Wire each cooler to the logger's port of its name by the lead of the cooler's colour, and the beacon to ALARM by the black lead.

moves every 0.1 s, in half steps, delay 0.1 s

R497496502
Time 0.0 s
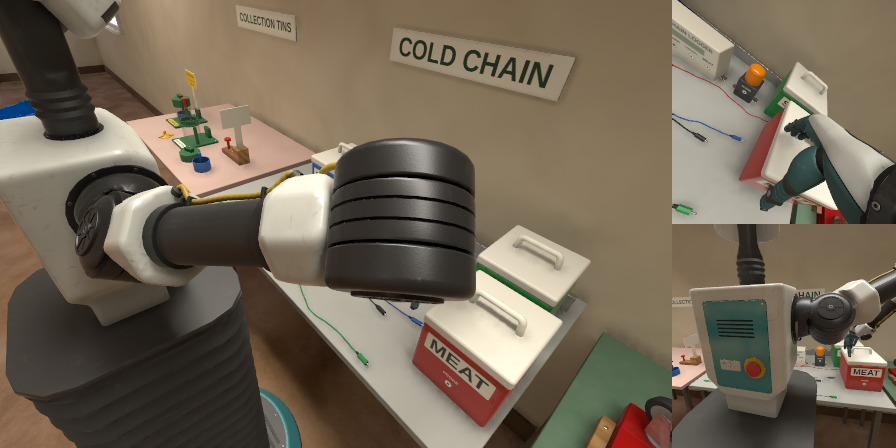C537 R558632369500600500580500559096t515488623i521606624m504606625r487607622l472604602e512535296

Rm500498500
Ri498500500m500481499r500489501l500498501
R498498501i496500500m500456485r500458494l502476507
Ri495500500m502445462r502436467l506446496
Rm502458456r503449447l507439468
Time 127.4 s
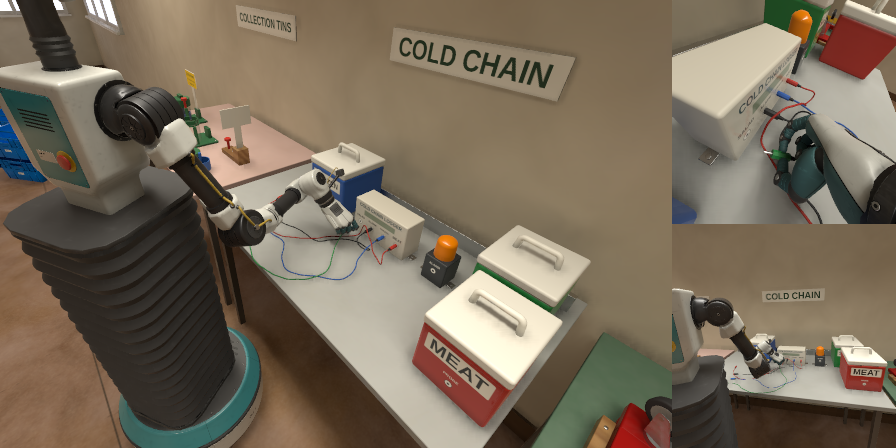C537 R519684488519593530569509428001t517534607i523554609m506545563r490543556l478542551e444639427

R500478497485520520500
R502472499481526525500t503507495i498488492
R500476497480524523500i497489493
R501482502487514515500t503509495i499487492
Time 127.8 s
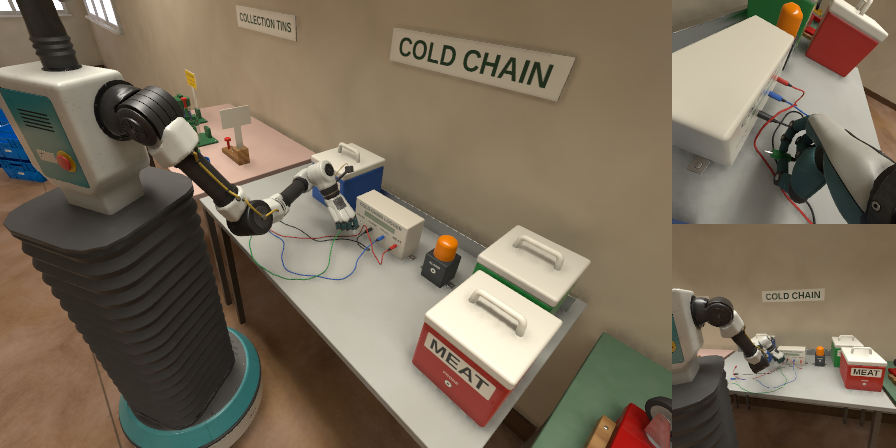C537 R519681487510598518557510418001t517534607i521555609m506545563r490543556l478542551e447636435

R502490503t502506496i501489494
R504494502498502501500
R504496502i502490494
R502498503
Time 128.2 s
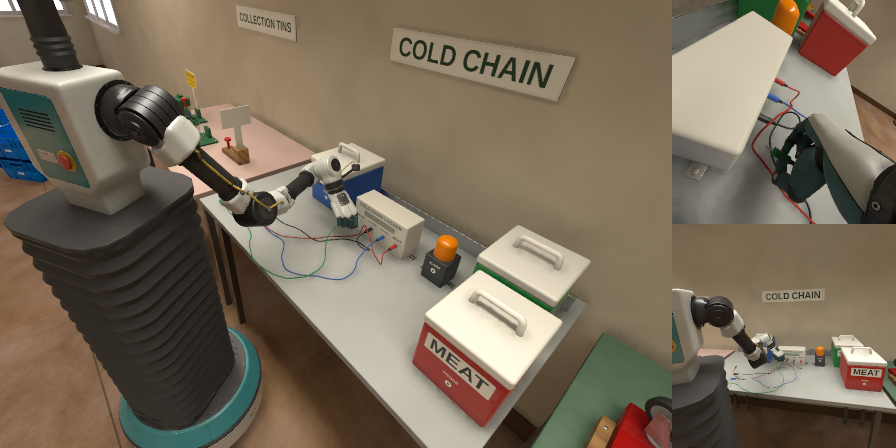C537 R520680488505599514552509415001t519533607i519555609m506545563r490543556l478542551e450633442

R500504503
R500508503
R500512503
R501512502
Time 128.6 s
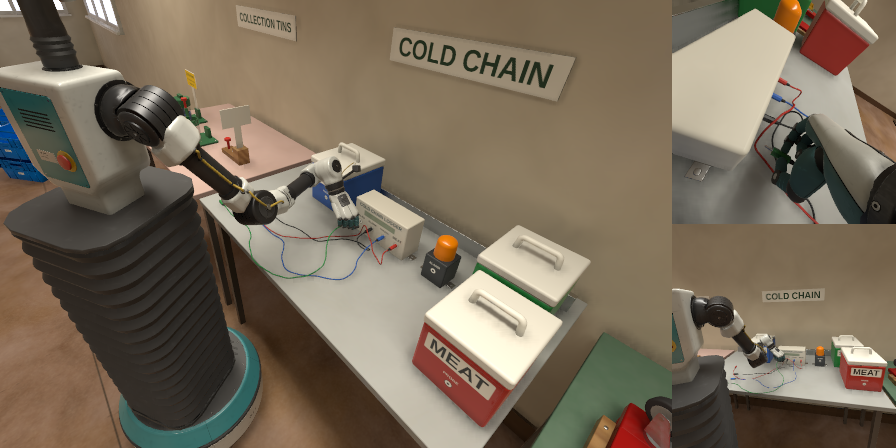C537 R521682489505599513552509415001t520533607i519555609m506545563r490543556l478542551e450633443

R500510500
R497504500
R497500500
hold
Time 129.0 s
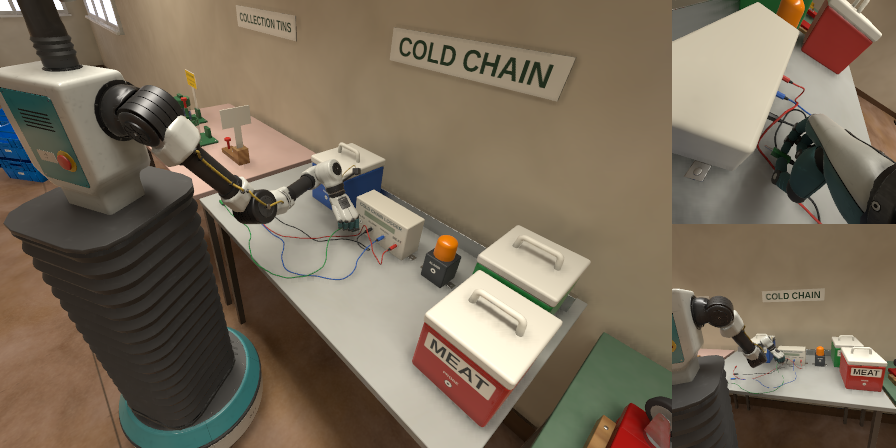C537 R521684489506599514552509415001t520533607i519555609m506545563r490543556l478542551e449633445

hold
hold
R501498502502492496500
R504498505503484495500
R505496503505480493500
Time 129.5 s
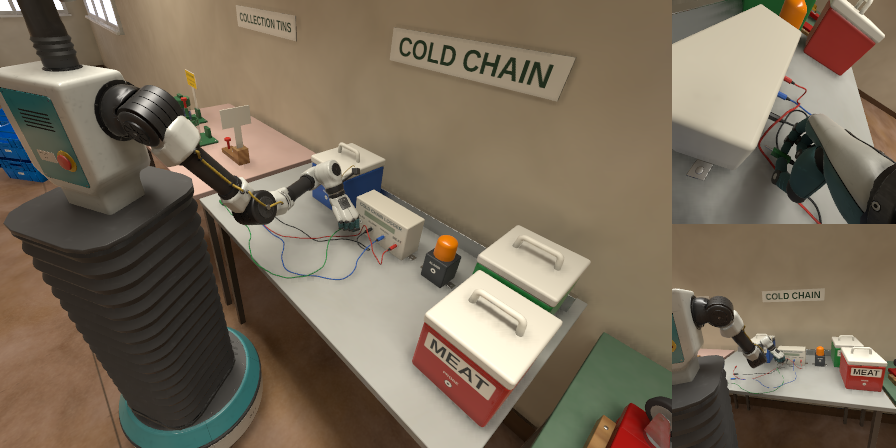C537 R521684489506599515556509417001t520533607i519555609m506545563r490543556l478542551e449633444

R505494503505482493500t499506496i502489493
R505496503503486495500
R504496505505488496500
R502496503503490498500
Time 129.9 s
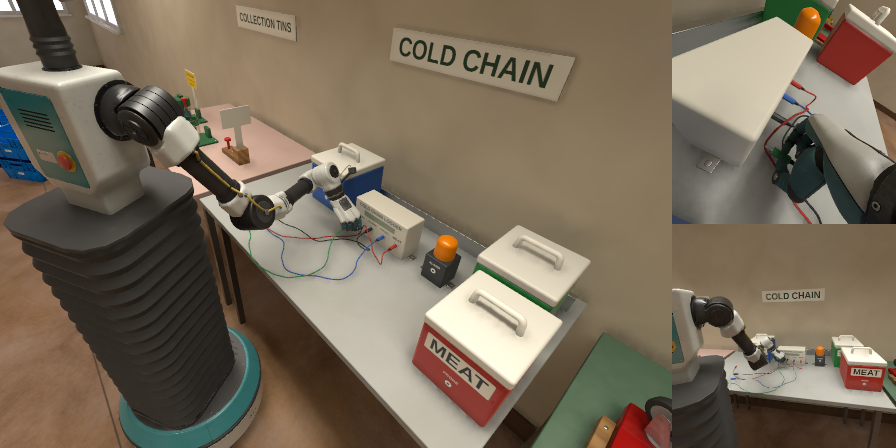C537 R523684490508598518565509425001t519534607i519555609m506545563r490543556l478542551e448635440

R501498502502492496500
R501496502502492496500
R500496503
hold
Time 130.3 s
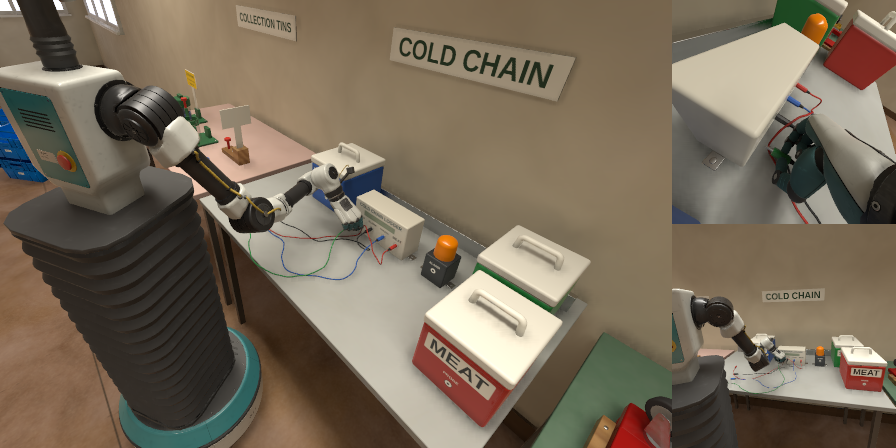C537 R524684491509597521570508429001t519534607i519555609m506545563r490543556l478542551e448635437

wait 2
R500496500
R501496502501500502500
R504496505
R505496506
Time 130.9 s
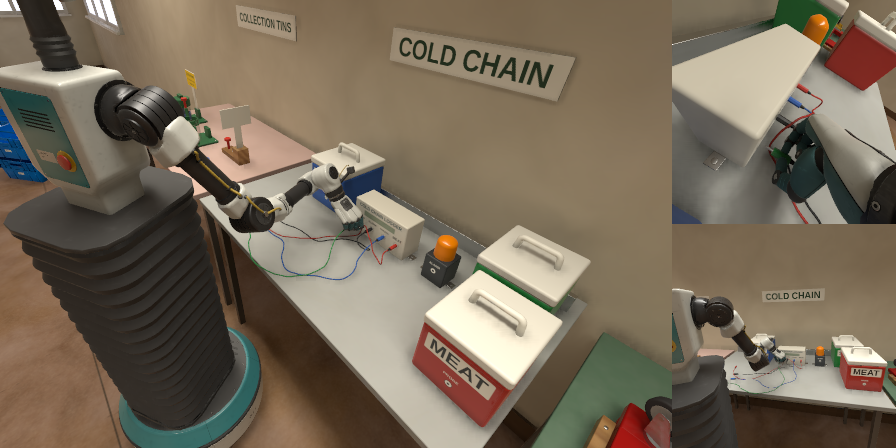C537 R524684491509597521570509429001t519534607i519555609m506545563r490543556l478542551e449635438

R505496506
R505496506t499509495i502488493
R505496506
R504496505
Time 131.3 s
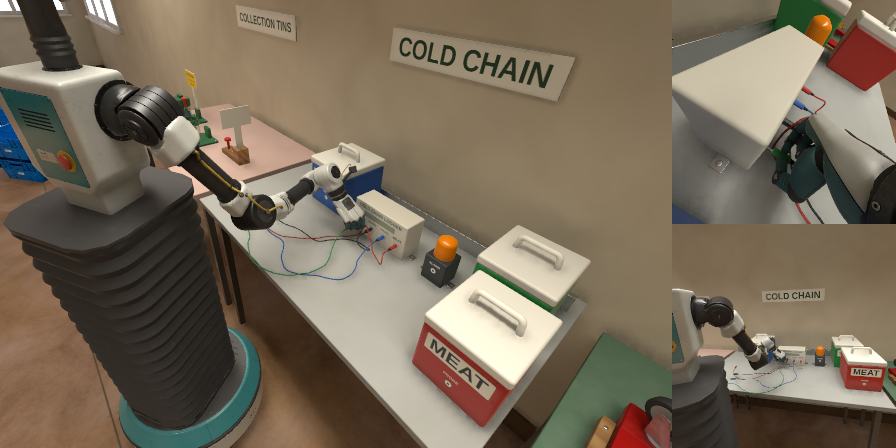C537 R526684493508597521570509429001t519534607i519555609m506545563r490543556l478542551e449634440

R503496508t501509495i500487492
R505494509t501511494i500485491
Rt502513492i501483489
Rt502515491i502482488
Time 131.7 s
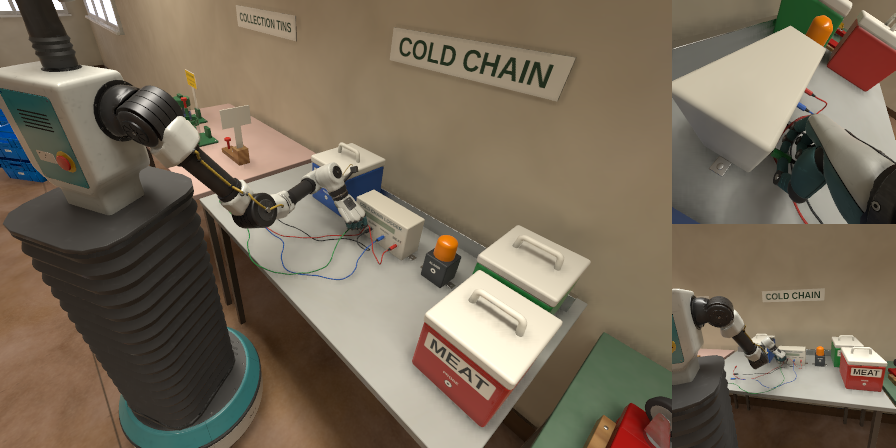C537 R527684493508597521570509429001t517534607i520555609m506545563r490543556l478542551e450633441

Rt503517490i504480486
Rt503519488i505479484
hold
R501496504t503520487i505478483
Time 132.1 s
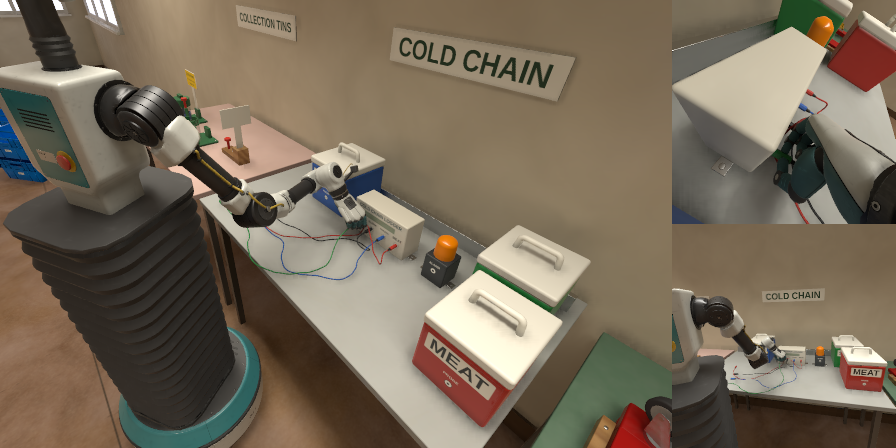C537 R527684493508597521570509429001t517534607i519555609m506545563r490543556l478542551e450633441

R503496508500506500500t503521487
R504496512500512500500
R505496513498514501500t503521486
R508496514498512501500
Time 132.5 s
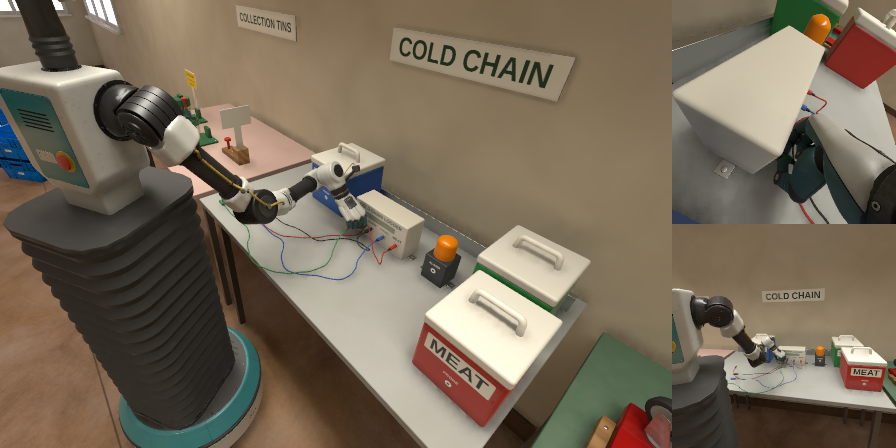C537 R528684494509597520566509425001t517534607i519555609m506545563r490543556l478542551e450632444

R511494514
R514494515
R515494516
R515496516
